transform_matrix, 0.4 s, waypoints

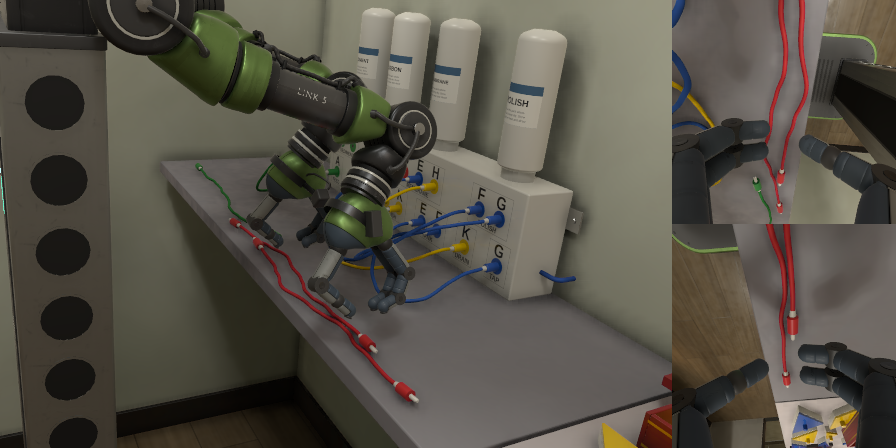R 211 -315 56, 3 -29 -96, 100 2 3, 27, tips 0 -22 129, 12 21 131, -12 21 130. L 211 -81 58, 4 12 -99, -100 3 -4, 26, tips 0 22 130, 12 -21 130, -12 -21 131. Base. Camera -190 -938 436, 46 82 -34, 88 -46 9
right matrix: -0.013 0.999 0.033 0.211 0.955 0.022 -0.294 -0.315 -0.295 0.028 -0.955 0.056; gripper: 0.027; thumb: 0.000 -0.022 0.129; index: 0.012 0.021 0.131; middle: -0.012 0.021 0.130
left matrix: -0.025 -0.999 0.042 0.211 -0.992 0.030 0.124 -0.081 -0.125 -0.039 -0.991 0.058; gripper: 0.026; thumb: 0.000 0.022 0.130; index: 0.012 -0.021 0.130; middle: -0.012 -0.021 0.131
base: 0.000 0.000 0.000

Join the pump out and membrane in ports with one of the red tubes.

right matrix: -0.012 0.999 0.033 0.211 0.956 0.021 -0.293 -0.315 -0.294 0.028 -0.955 0.056; gripper: 0.026; middle: -0.012 0.022 0.131
left matrix: -0.025 -0.999 0.042 0.211 -0.992 0.030 0.123 -0.081 -0.125 -0.039 -0.991 0.059; thumb: 0.000 0.023 0.130; index: 0.012 -0.021 0.131
base: 0.000 0.097 -0.002
